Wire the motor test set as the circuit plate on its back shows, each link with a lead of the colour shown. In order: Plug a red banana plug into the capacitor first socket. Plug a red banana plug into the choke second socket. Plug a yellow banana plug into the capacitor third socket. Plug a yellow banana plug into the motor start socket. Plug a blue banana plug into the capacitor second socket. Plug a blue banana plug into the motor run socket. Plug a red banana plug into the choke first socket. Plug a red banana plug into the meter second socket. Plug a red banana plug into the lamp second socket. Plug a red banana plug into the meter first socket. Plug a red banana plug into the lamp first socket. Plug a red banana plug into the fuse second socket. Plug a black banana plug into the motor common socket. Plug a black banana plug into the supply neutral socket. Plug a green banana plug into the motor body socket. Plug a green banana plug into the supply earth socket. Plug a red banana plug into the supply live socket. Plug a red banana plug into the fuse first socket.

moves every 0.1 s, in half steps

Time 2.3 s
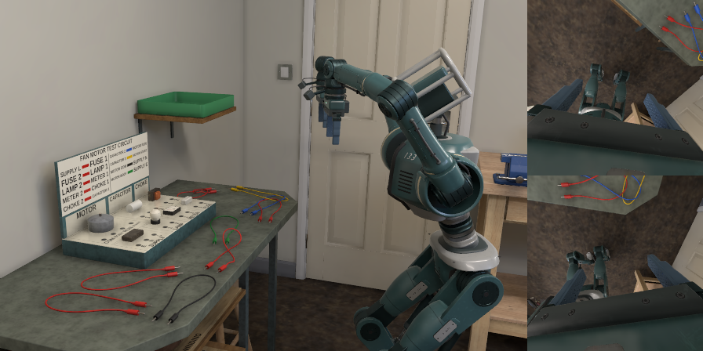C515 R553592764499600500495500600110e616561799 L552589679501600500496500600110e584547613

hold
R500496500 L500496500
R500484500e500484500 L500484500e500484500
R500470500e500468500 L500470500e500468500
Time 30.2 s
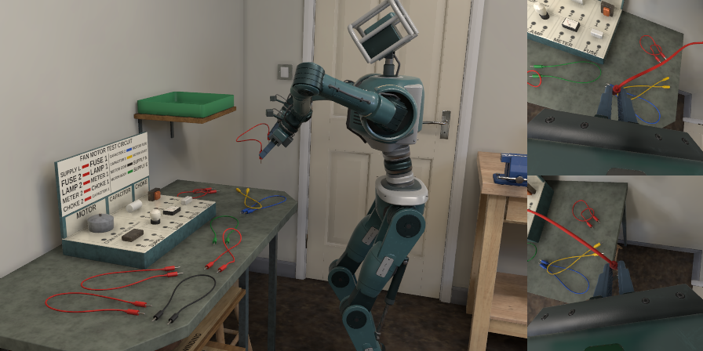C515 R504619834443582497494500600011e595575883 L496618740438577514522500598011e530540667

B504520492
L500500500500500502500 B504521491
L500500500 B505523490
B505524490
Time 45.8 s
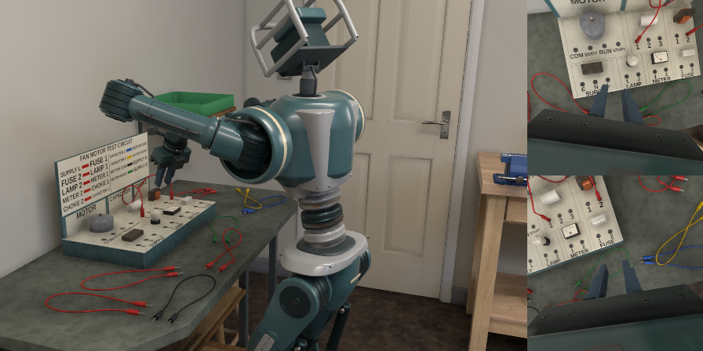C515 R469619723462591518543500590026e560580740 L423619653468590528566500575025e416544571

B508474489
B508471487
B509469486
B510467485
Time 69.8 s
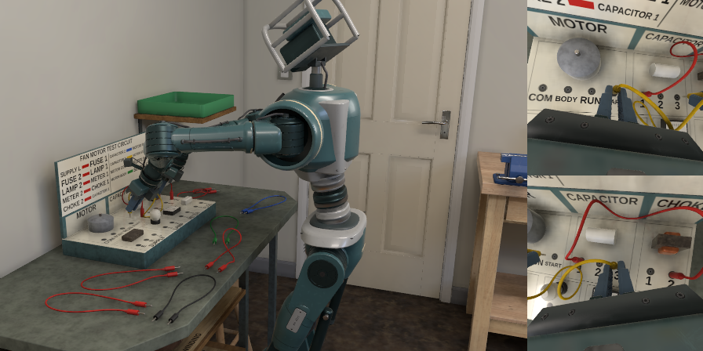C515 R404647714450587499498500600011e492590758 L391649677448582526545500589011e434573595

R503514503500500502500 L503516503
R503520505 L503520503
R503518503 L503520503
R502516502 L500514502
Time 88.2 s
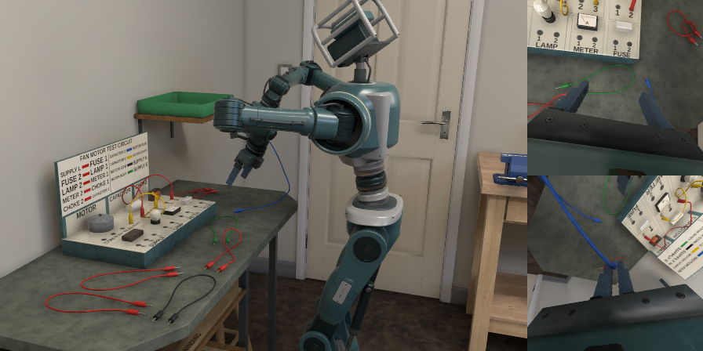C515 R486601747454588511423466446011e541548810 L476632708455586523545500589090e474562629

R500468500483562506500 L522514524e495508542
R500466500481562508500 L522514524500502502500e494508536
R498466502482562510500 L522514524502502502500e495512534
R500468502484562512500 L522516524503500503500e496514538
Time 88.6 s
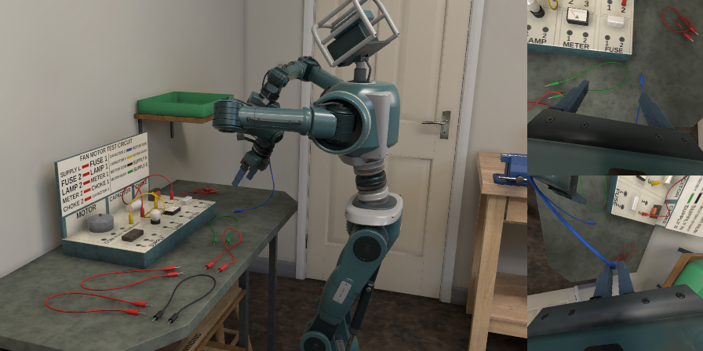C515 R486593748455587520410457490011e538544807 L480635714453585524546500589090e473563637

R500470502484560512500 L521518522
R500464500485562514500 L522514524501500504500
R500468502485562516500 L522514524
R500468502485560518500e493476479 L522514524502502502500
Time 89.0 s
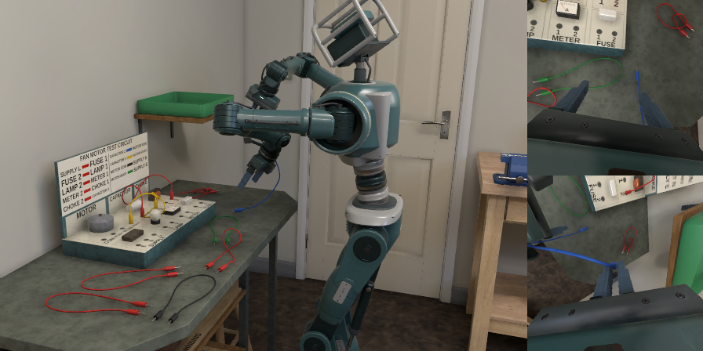C515 R486587748458586529420449533011e536540802 L485638718451584525546500589090e473567646

R500466502484560520500e495474479 L520514524502502502500
R500466502484560520500e503462475 L519514522501502504500
R500466500486560521500e508452472 L519514520
R500464502487556523500e510452471 L519514520500500502500
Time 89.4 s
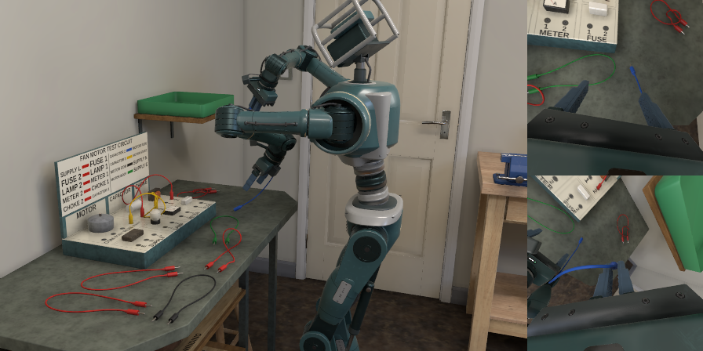C515 R486580748460583538451445568011e536532797 L489641723450583526547500588090e473570653

R500462500488550521500e514450472 L519512520502500502500
R500458502491538516500e517456476 L519512520
R500454500494526511500e522458479 L516512519500500502500
R500448500497514507500e527460482 L514508515500500502500
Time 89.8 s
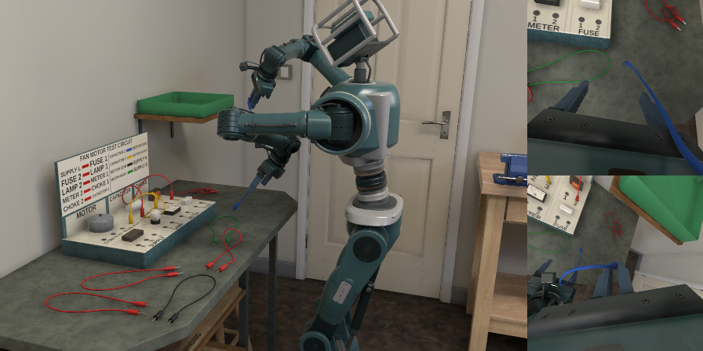C515 R486571748462581544480446582011e540523792 L493644727449582527547500588090e474573659

R500446500498506502500e526466486 L508506510
R500446500e521474491 L506504507
R500450500e521474491 L506504507500500502500
R500462500e520476489 L506504507
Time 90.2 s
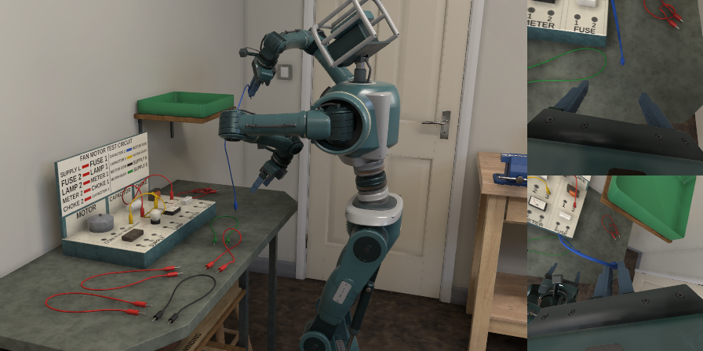C515 R486560748462581545482446583011e544516789 L494645729448581527547500588090e475575662

R500478500500500502500e516482490 L506504507
R498490500e509490496
hold
hold
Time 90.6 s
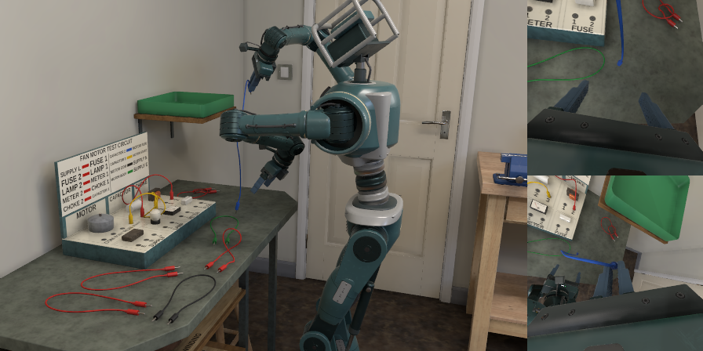C515 R486557749462581545483446582011e547514788 L495645730448581527547500588090e476575663

hold
hold
hold
hold
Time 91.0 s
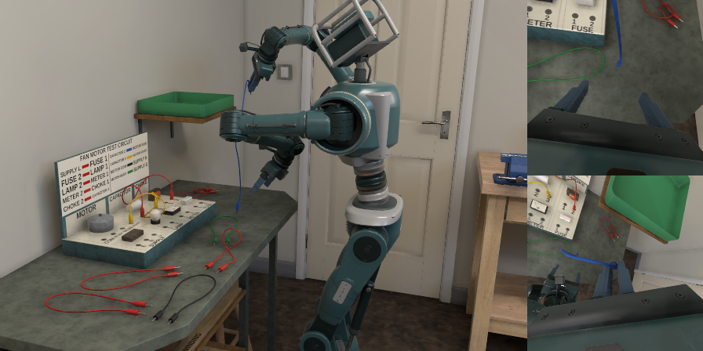C515 R486557748462581545483446582011e547514788 L495645730448581527547500588090e476575663

hold
hold
hold
L497508503502498502460
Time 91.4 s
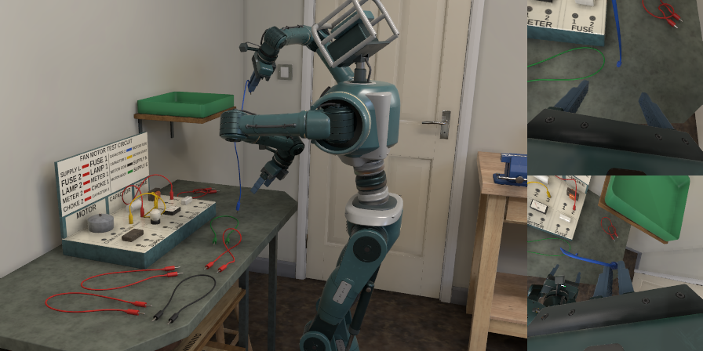C515 R486557749462581545483446582011e547514788 L495645730448581527547500588090e476575663

L490520508503496503500
L481540516506490507500
L473554524509486512500e515540530
L467562528511484514500e519548533
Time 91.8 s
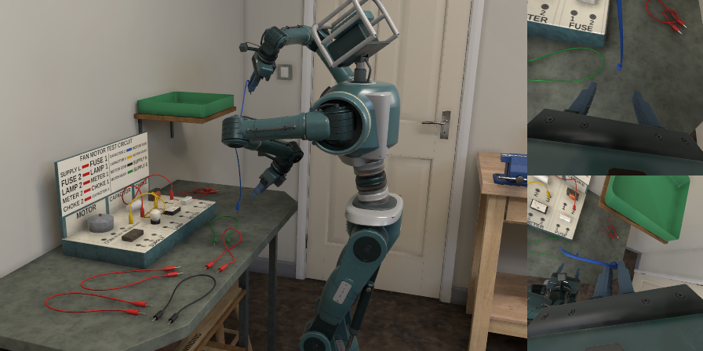C515 R486557748462581545483446582011e547514788 L491653733442577527541499591059e477581666

L466564530513484513500e521550528
L465558526513486512500
L466548522510488510484
L467532519506492507500
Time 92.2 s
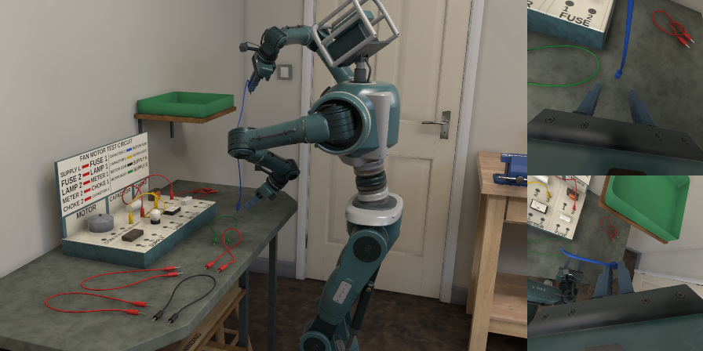C515 R486557748462581545483446582011e547514788 L484665739433569526531495595046e482591671

L469518515503496503500
L470506511
L473502508e498494500
L479500507e496488501
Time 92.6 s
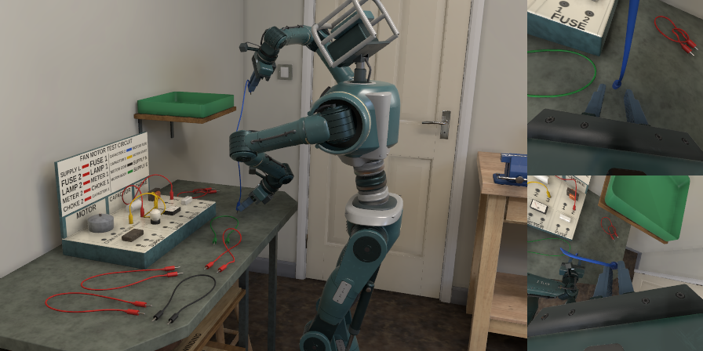C515 R486557748462581545483446582011e547514788 L478667741431568525529494595034e482592672

L489500505e498494500
L494500501
hold
L500500500
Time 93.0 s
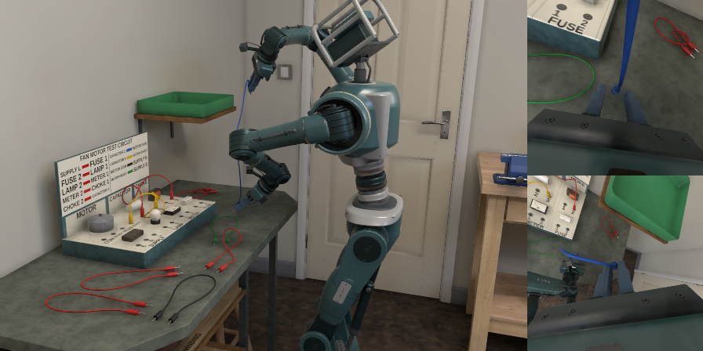C515 R486557748462581545483446582011e547514788 L476667742431568526529494595034e482591672

hold
L500500500500500500466
hold
hold
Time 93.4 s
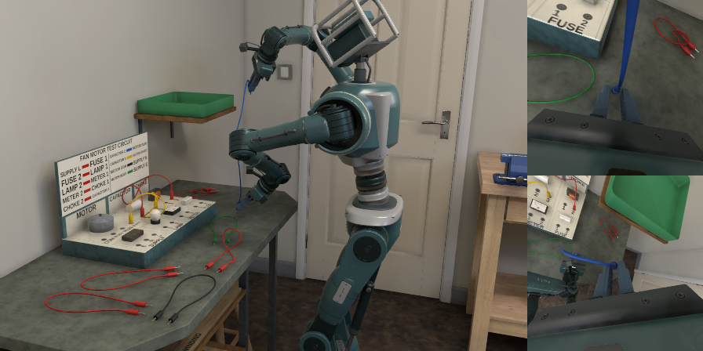C515 R486557749462581545483446582011e547514788 L476667742431568526529494595015e482591672

hold
hold
hold
R500498502 L500498500
R505492511498500500500 L499490496
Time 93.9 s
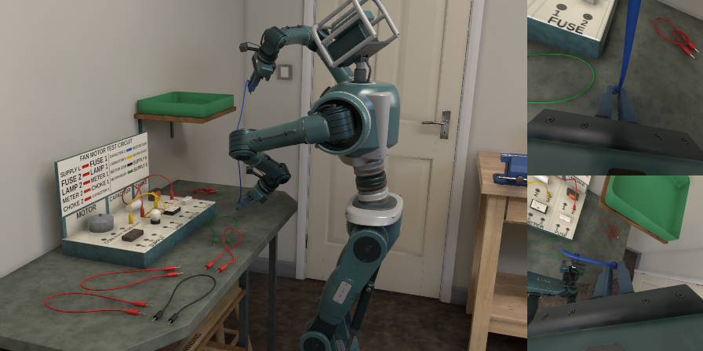C515 R486557749462581545483446582011e547514788 L476667742431568526529494595011e482591672

R508486525494502501500 L497478488
R513480550491504504500 L492460475500502498500
R518480574487508507500 L486444464497502497500e472448459
R522494589483510508500 L481434453495504495500
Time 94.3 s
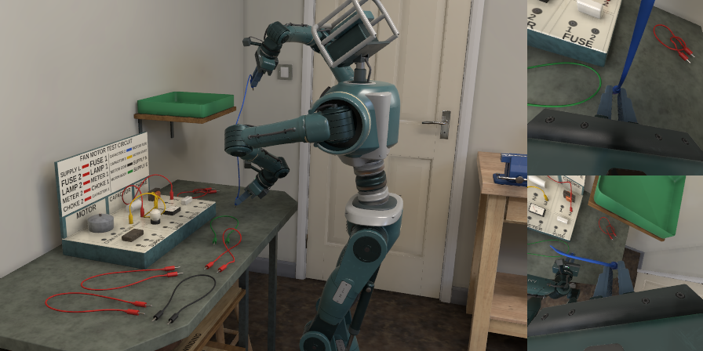C515 R489553758460582541487451586011e553516797 L475660737433569526531494595011e478585666

R521514594481510508500e565544580 L480432445495504495500
R517538586480512511500e562554576 L476436440495504495500
R513558577478512511500e556562569 L476438438495504495500
R508578562477512509500 L476442438495504495500
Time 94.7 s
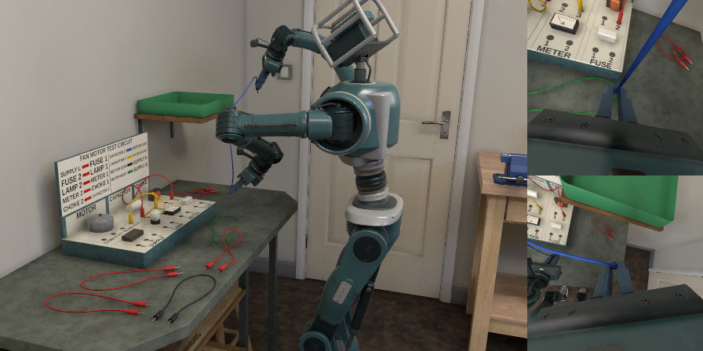C515 R492558774457584533496462592011e566527813 L470647727436572526533496594011e473572652

R501592549477512507500 L476442436495504495500
R496600529479512507500 L475444434495506495500e503444413
R491602514479512507500 L475446432495506495500e511446410
R487604499481510506500 L475450432494506493500e518450406
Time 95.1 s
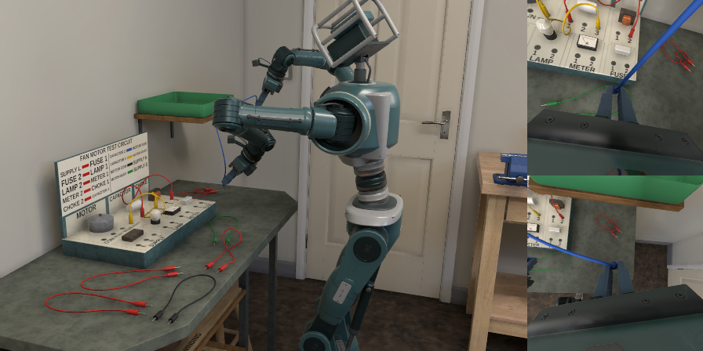C515 R492581783455587522507479598011e572541822 L465634711440576526537498593011e474561633

R484606485483510506500 L472450430496506493500e527456408
R482608473485508505500 L472454428496506493500
R481606469485508505500 L473460426494504493500
R481604469485508505500e467532499 L473464426495504495500
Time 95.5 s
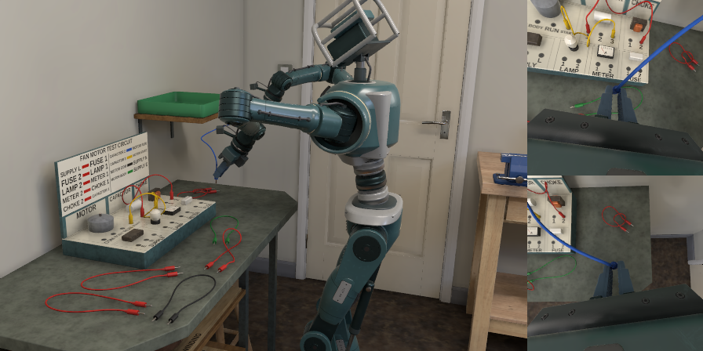C515 R488603779452587514514492599011e568549824 L459624696445580526541499591011e480553613

R481594471487506505500 L475466434495506495500
R487568478490504502500 L481474451
R493540487494504501500 L487484470497502497500
R495518497496502501500 L495494485
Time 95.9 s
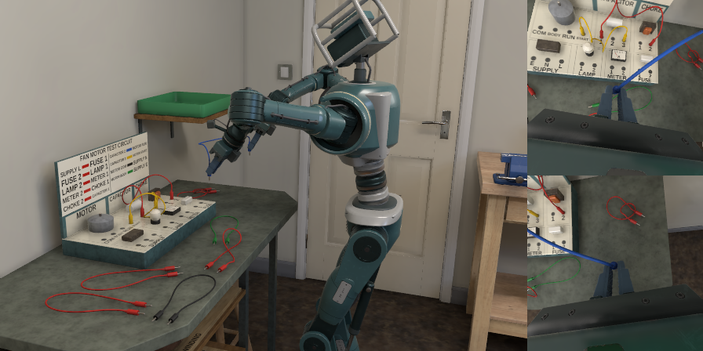C515 R485618774451587509518499598011e562554823 L455619686448582526544500590011e487552600

hold
R500500500 L500500500
hold
hold
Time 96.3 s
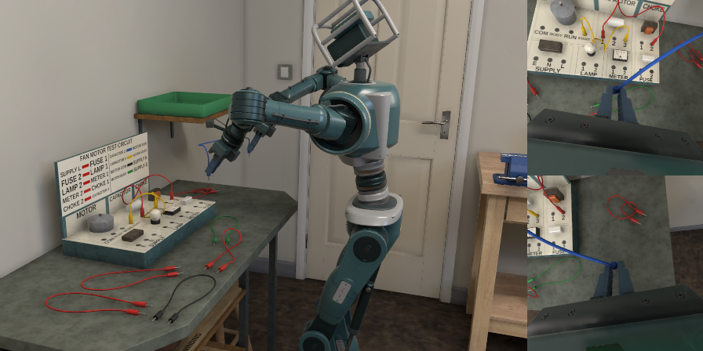C515 R485619774451587509518500598011e562554823 L455618685449582525544500590011e488552599

hold
B501501500
B502504500
B503509500
B504514500
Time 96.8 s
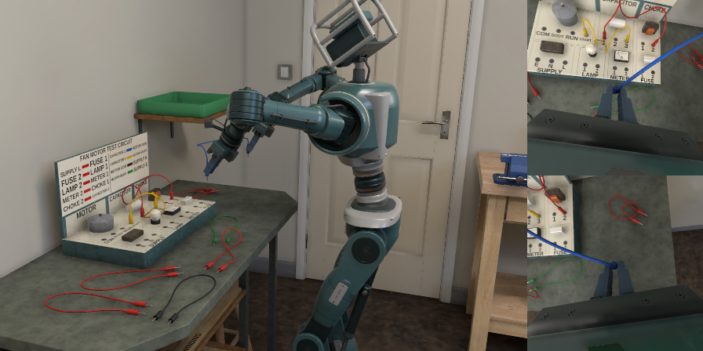C515 R483619772451587509518500598011e560554822 L453618683449582525544500590011e487552598

B506519500
B508523500
B509527499
B510530499
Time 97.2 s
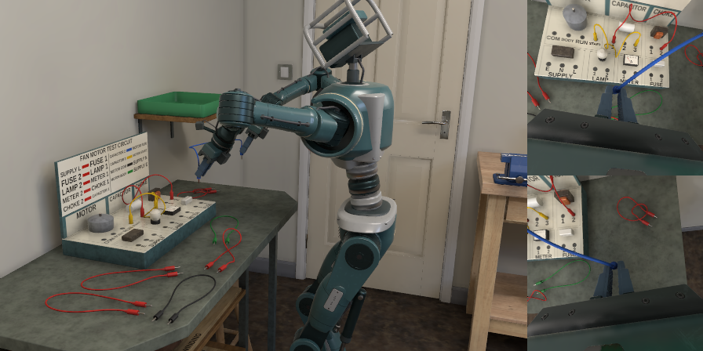C515 R477619764451587509518500598011e555554814 L447619675449582525544500590011e481552590

B511532500
B512535500
B513536499
B513538499
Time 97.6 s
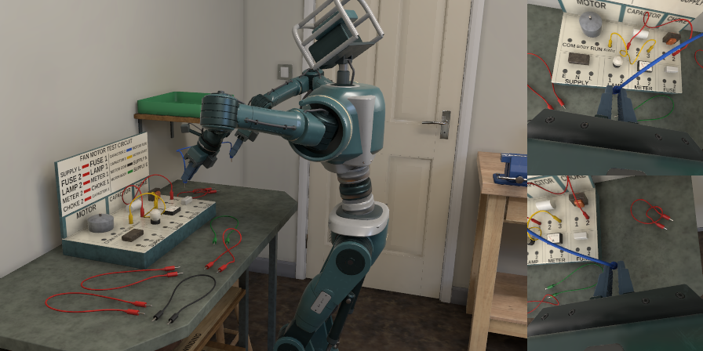C515 R467619751451587509518500598011e546554802 L437618663449582525544500590011e471552578

B513539500
B513539500
B513538499
B513536499
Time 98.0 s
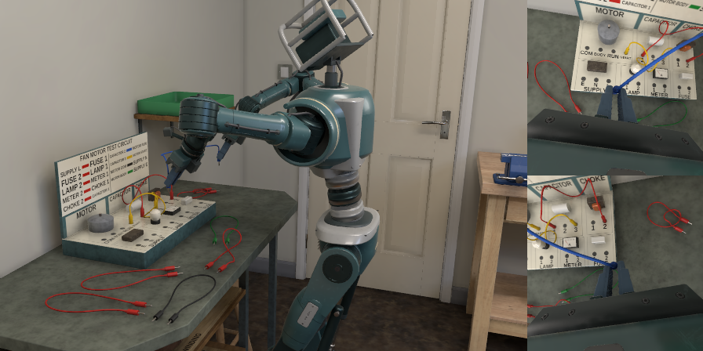C515 R458619739451587509518500598011e535554788 L428619651449582525544500590011e461552565

B512535500
B511533500
B510530500
B509526499
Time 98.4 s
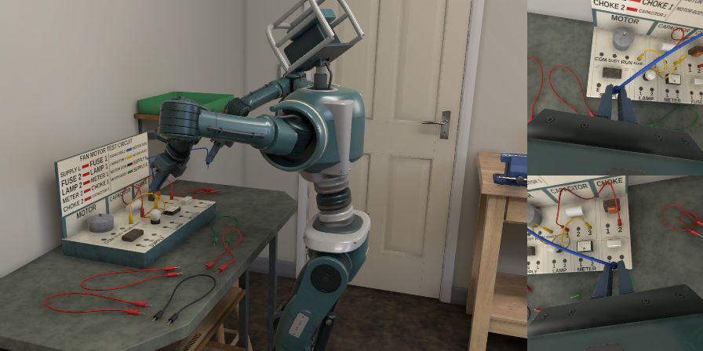C515 R449619726451587509518500598011e527554776 L418618638449582525545500590011e452552553

B508523500
B506518500
B505514500
B503509499
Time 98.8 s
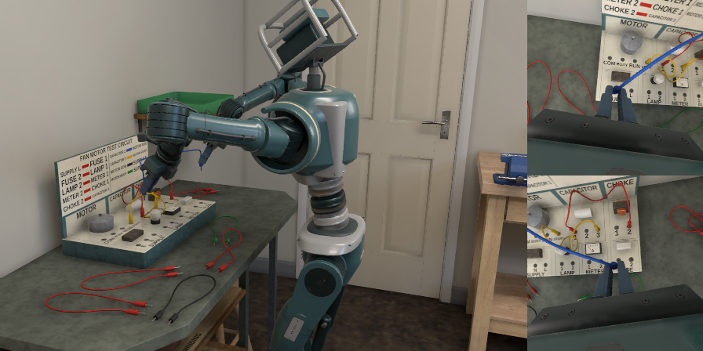C515 R444619721451587509519500598011e521554770 L414619632449582526545500590011e446552546

hold
hold
hold
hold
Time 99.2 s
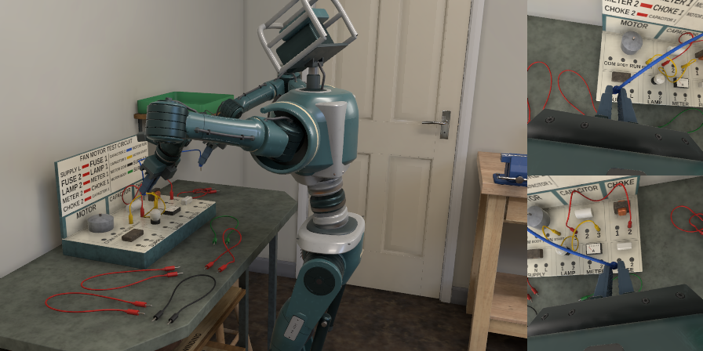C515 R444619721451587509519500598011e521554769 L413618632449582525545500589011e446552546

hold
R487500495 L490500508500502500500
R471498490 L480500523500504500500
R446496479 L462500541500506500500
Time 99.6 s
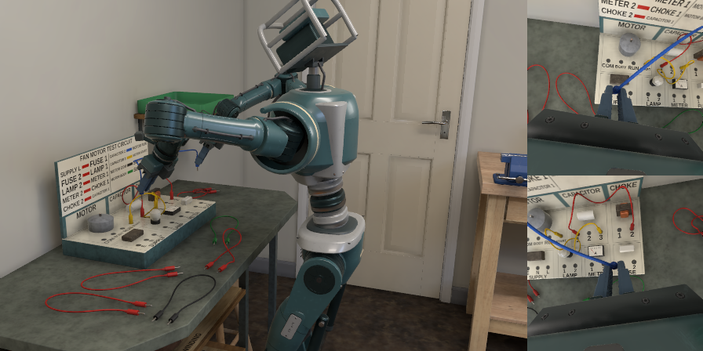C515 R440618719451587509519500598011e518554768 L410619635450582526546500589011e444551548

R422496470 L447500555500508500500
R406496463 L437500567500510500500e469492564
R400494463500498502500 L434500574500512500500e469494572
R400494465 L436502573500512500500e472500570
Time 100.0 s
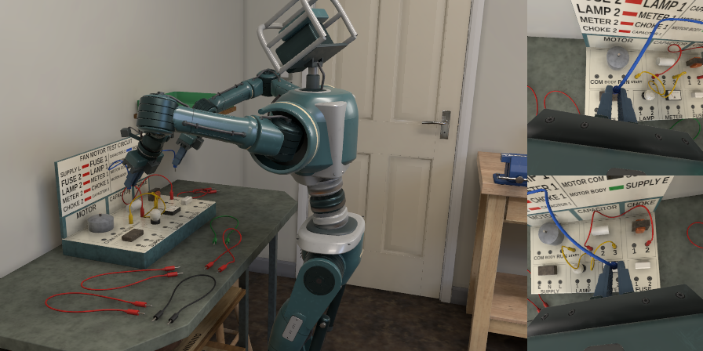C515 R420618712451587509518500598011e502553759 L397619649452583530553500585011e438550561

R400498467 L438504573500512500500e475506571
R407506469 L446514563500510500500
R421514475 L458524552500510500500
R440530480e455520455 L472538541500508502500
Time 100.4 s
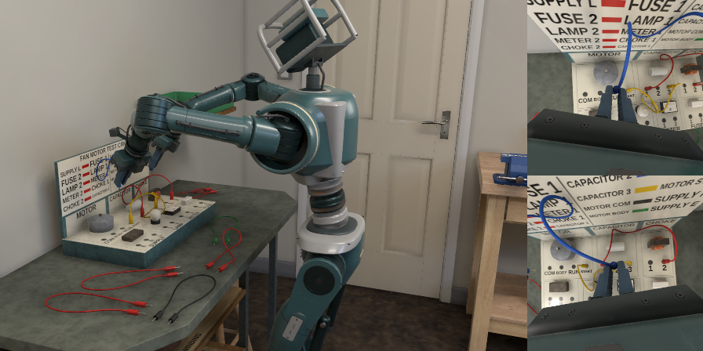C515 R402620705451587509518500598011e488555747 L387623662455583533559500581011e434553574

R462548486e468526468 L484550528500506502500
R486566491e480534482 L495564513500504500500
R501578494e488536490 L501570504502504500500
R507578496 L506572501
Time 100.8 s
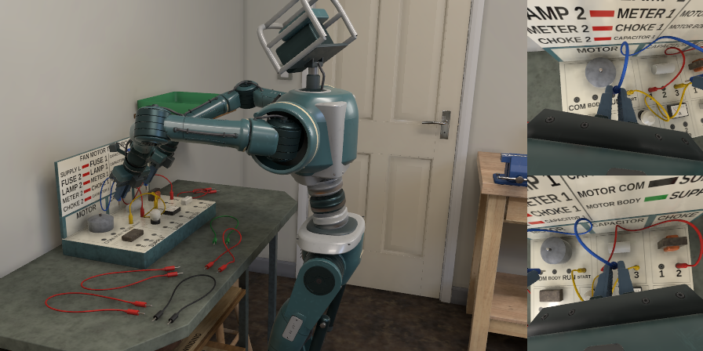C515 R399634703451587509518500598011e483562742 L386636665456583535562500579011e432560579

R510574498 L508568498500502500500
R508562498 L508556498
R504546499 L504542499500502500500e498520509
R502528500502502500500 L502526498e499512504
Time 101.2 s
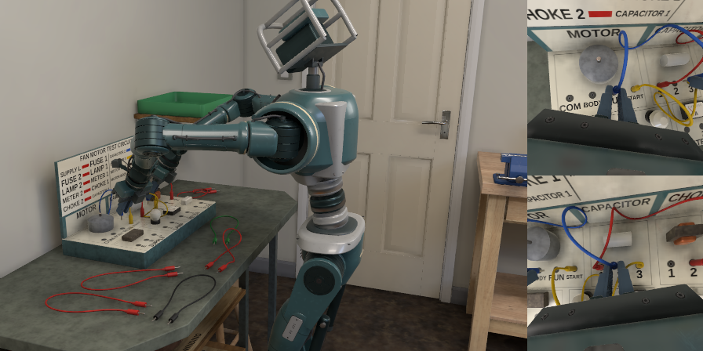C515 R400646703451587509518500598011e482569742 L387647664456583535563500578011e431567581

R502514502 L500516498e499508504
R500506500500500500500 Le500504500
hold
R500500500
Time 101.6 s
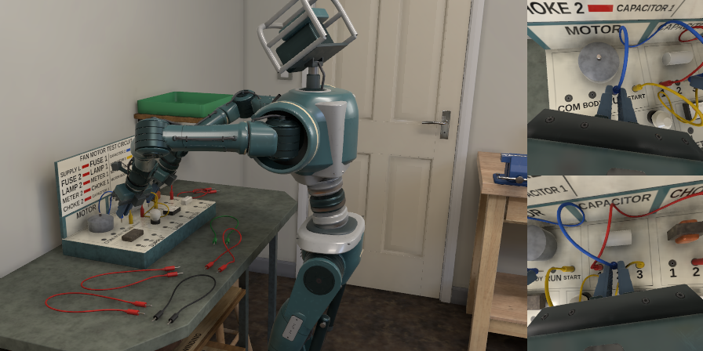C515 R400647703451587509519500598011e482570741 L387649664456583535563500578011e431568581

hold
R500500500 L500500500
R501508504 L501508504
R503516505 L502516508498500500500
R503520505 L502522508
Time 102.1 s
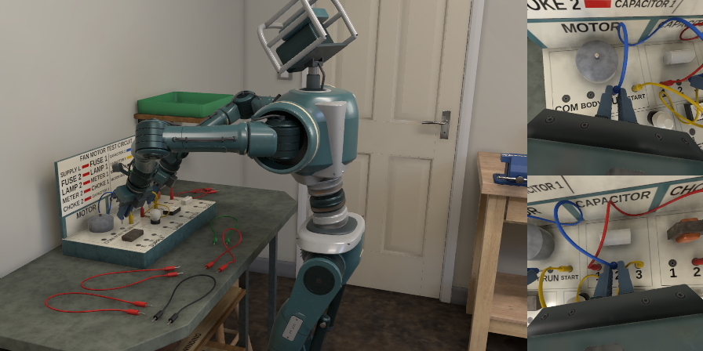C515 R401649704451587509519500598011e482571741 L388651665456583535563500578011e431569582

R502520502 L501520504
R500516500 L500516500
R500512498 L500510500
R500508500 L500508500
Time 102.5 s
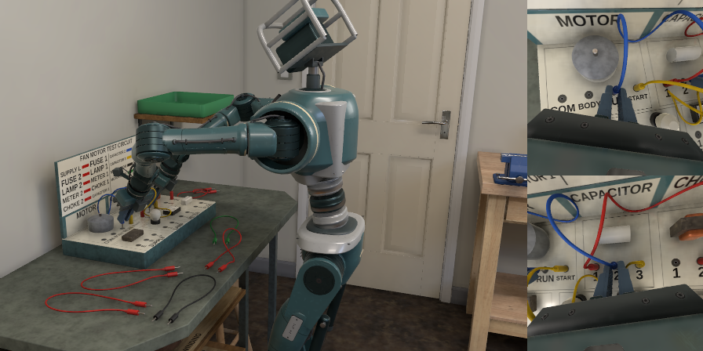C515 R401652704451587509519500598011e482573741 L388654665456583535563501578011e431571583

R500508500 L500506500
R500506502 L500506500
R500506502 L500506502
R500506502
